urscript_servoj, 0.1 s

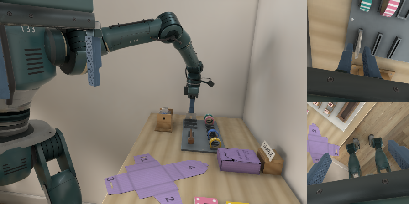R joints 114 12 -90 82 -67 98 -109, 443 -1 1131, 0 0 -100, 0 -100 0, 110. L joints 116 51 116 69 -128 -56 -68, 164 732 869, -1 0 -100, 59 -81 0, 20. Torso joints 392. Base. Camera 748 -107 1186, -69 67 -27, 70 72 2
servoj([1.9893, 0.2159, -1.5792, 1.4340, -1.1740, 1.7036, -1.8983]) # right
rq_move(0) # right
servoj([2.0164, 0.8956, 2.0321, 1.2105, -2.2337, -0.9728, -1.1885]) # left
rq_move(209) # left
set_torso([0.392])
set_base([0.000, 0.000, 0.0000])

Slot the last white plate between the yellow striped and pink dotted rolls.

servoj([2.0122, 0.8983, 2.0377, 1.2119, -2.2316, -0.9673, -1.1910]) # left
